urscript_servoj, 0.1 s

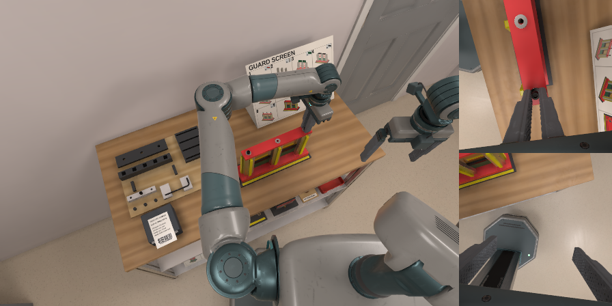R joints 108 47 -74 136 -60 100 -87, 380 -205 378, 0 0 -100, 0 -100 0, 128. L joints 93 12 -91 92 -88 90 -168, 589 -32 212, 0 0 -100, 93 37 0, 13. Torso joints 790. Base. Camera 25 229 1084, 46 3 -89, 1 -100 -3
servoj([1.8886, 0.8261, -1.2956, 2.3733, -1.0475, 1.7507, -1.5121]) # right
rq_move(0) # right
servoj([1.6179, 0.2041, -1.5897, 1.6075, -1.5291, 1.5626, -2.9270]) # left
rq_move(230) # left
set_torso([0.790])
set_base([0.000, 0.000, 0.0000])

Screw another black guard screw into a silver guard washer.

servoj([1.6186, 0.2035, -1.5897, 1.6071, -1.5280, 1.5637, -2.9262]) # left
rq_move(202) # left
set_base([0.000, 0.000, -0.0002])
